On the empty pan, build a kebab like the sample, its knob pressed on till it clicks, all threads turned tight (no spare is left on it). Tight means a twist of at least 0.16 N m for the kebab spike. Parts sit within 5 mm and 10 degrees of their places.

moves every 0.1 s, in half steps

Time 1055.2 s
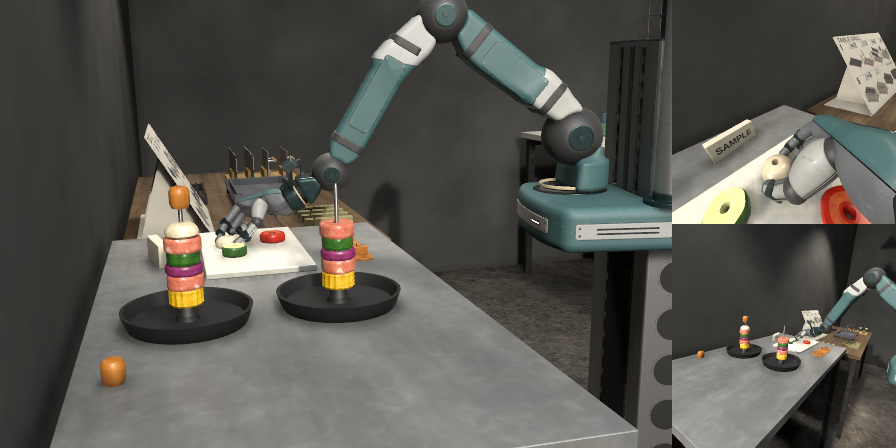C512 R447580597446563445428500570024t516519624i516572625m506544572e550479609

Rt500511498m500500497
Rm500500497
Ri500490498m500500497
hold
R500498500m500500497
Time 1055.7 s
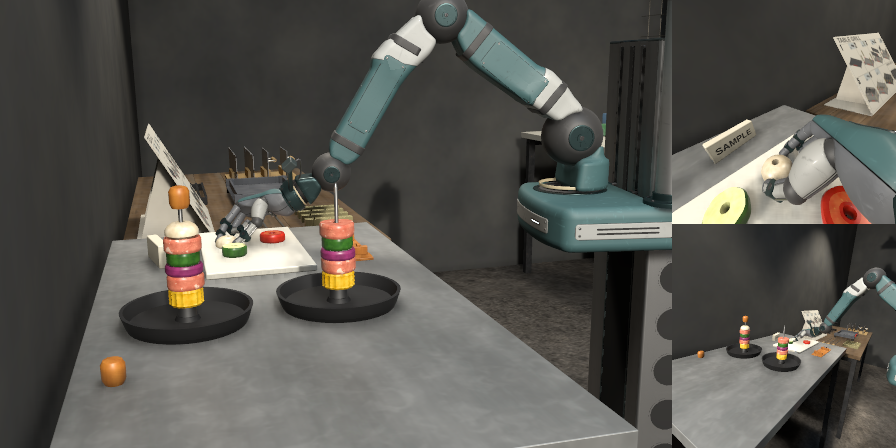C512 R447580597446563445428500570023t516520624i515572625m506544568e550479609

R502480499
R503458495t500509499i501492498m500500497
R513434480500496500500t500505499i501495499m500500497
R525426460500492500500t500504500i501496500m500501499
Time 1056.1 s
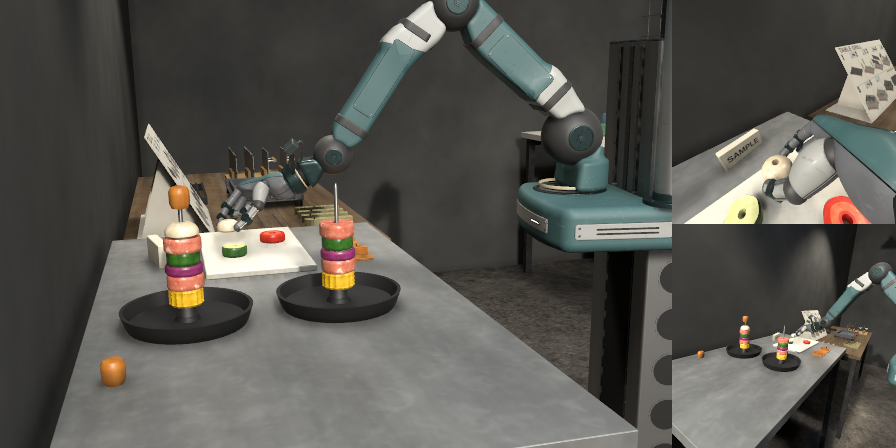C512 R449570594447564444427500568024t516519624i515572625m506544564e556474608

R538434440500488500500m500501501
R546450425500486500500
R549458419500484500500i500495499m500500502
R550460416500484500500t500507499i501494499m500500501
